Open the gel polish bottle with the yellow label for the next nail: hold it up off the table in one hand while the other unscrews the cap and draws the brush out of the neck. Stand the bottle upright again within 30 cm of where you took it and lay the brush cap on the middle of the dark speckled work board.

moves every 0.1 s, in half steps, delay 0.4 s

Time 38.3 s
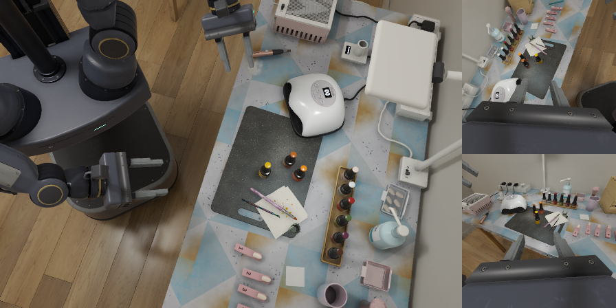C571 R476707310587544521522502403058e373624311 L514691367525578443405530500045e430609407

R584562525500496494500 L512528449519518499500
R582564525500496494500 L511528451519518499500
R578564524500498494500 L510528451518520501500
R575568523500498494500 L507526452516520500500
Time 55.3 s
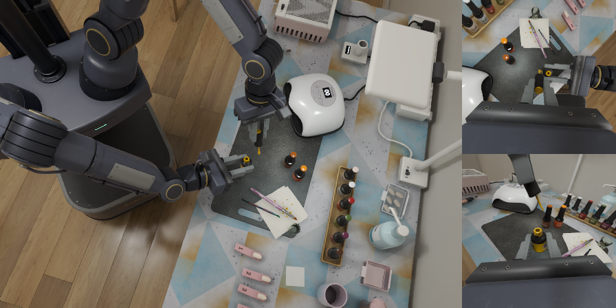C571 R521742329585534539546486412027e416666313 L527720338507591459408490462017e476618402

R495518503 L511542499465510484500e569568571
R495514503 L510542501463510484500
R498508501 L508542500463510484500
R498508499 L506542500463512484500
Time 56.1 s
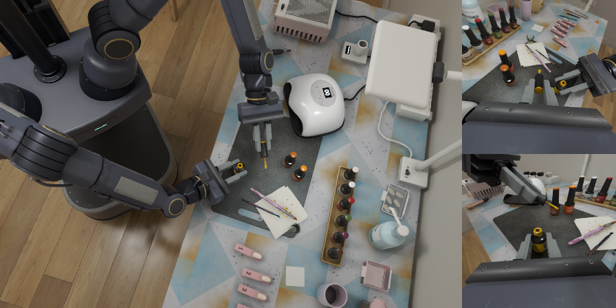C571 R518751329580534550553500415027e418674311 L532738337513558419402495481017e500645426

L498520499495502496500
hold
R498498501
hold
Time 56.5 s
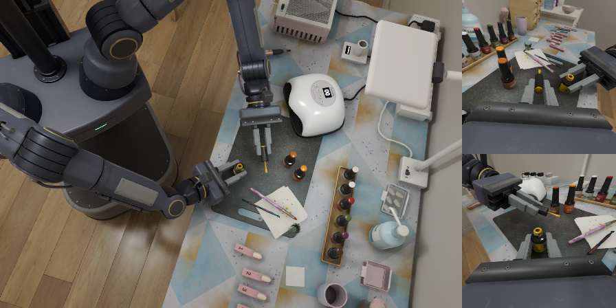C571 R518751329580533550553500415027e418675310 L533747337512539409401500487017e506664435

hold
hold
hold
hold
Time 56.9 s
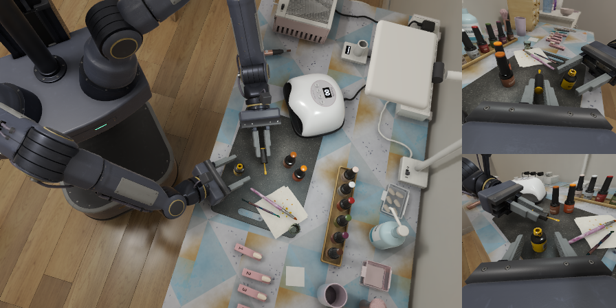C571 R518751329580533550553500415062e418675311 L533749337512538408401501488017e506665436

R484490491 L498508501
R469478483 L498518501
R454464473 L498520499499502502500
R445452468e466442480 L498514499
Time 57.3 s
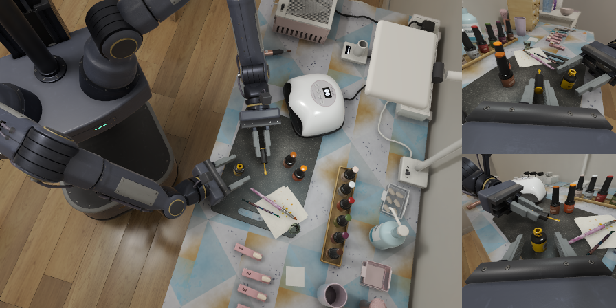C571 R518751329580533550553500415062e418675311 L533749337512538408401501488017e506665436

R443442466e463436484 L498508501
R446436469e460436487 L498506501
R455442475e465446492
R466454480 L498500499500500500529
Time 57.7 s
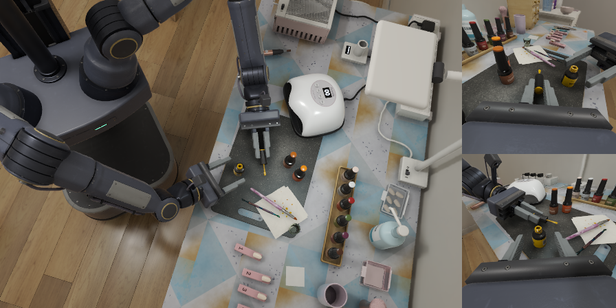C571 R511746325580533550553500415062e412666306 L533752336511538408401500489017e508669435

R480472490
hold
hold
hold
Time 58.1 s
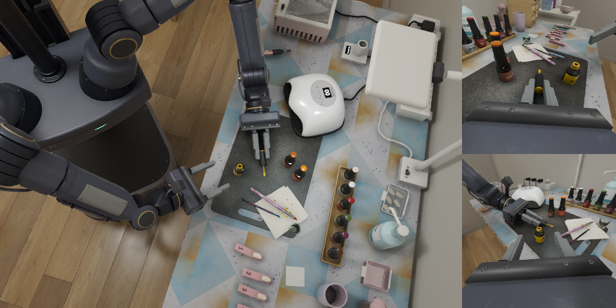C571 R502736319580533550553500415062e406657304 L533753337511537408401500489017e508670435

hold
hold
R498498499
hold
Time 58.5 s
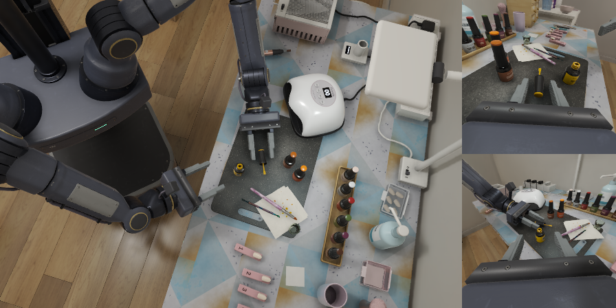C571 R500733318580533550553500415062e404654304 L533754336510538408401499489046e508670435

hold
hold
L497474510
L496448522
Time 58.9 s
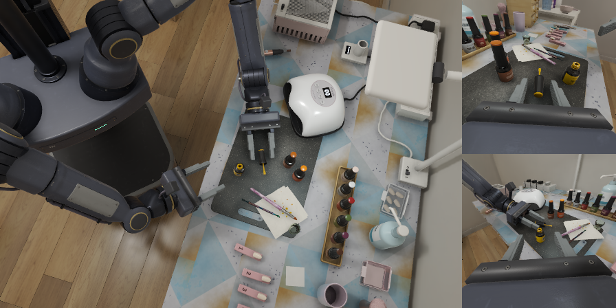C571 R500733318580533550553500415062e404654304 L533754336510538408401500489046e508670435

L493424540
L492416552
L491420556
L491440547
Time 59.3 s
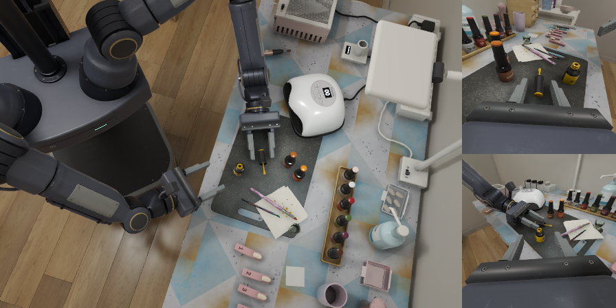C571 R500733318580533550553500415062e404654304 L533750338510538408401500489046e506664436

L494464529
L497486512
hold
hold
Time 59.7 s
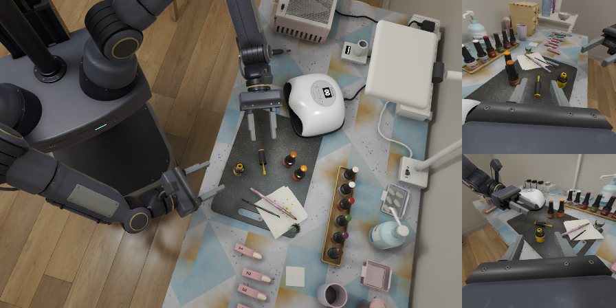C571 R500733318580533550553500415062e404654304 L532735348511538408401500488046e496647436

hold
hold
hold
hold
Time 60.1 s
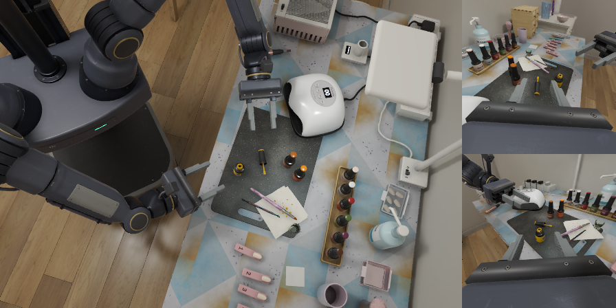C571 R500733318580533550553500415062e404654304 L531732350510538408401499489046e495645435

hold
hold
hold
hold
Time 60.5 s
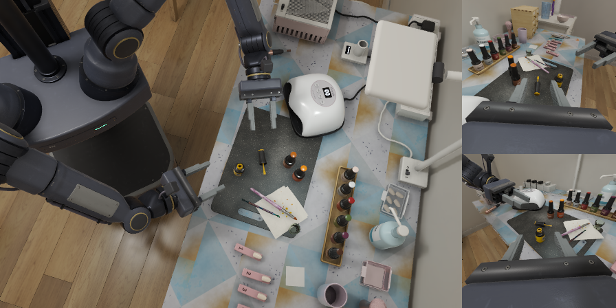C571 R500733318580533550553500415062e404654304 L531732350510538408401499489046e495645436

hold
hold
hold
hold
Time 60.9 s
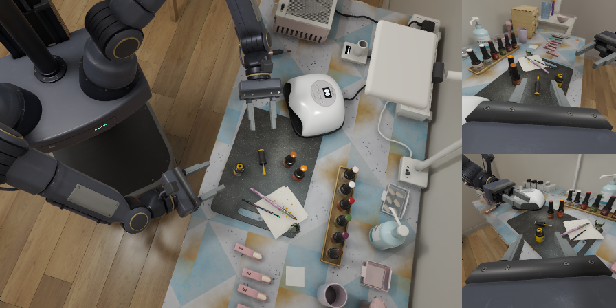C571 R500733318580533550553500415062e404654304 L531732350510538408401499489046e495645436

hold
hold
hold
hold
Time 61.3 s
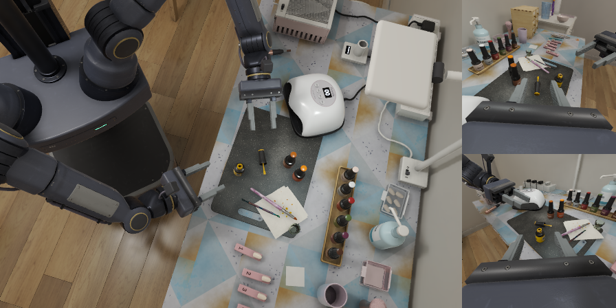C571 R500733318580533550553500415062e404654304 L531732350510538408401499489046e495645436

done
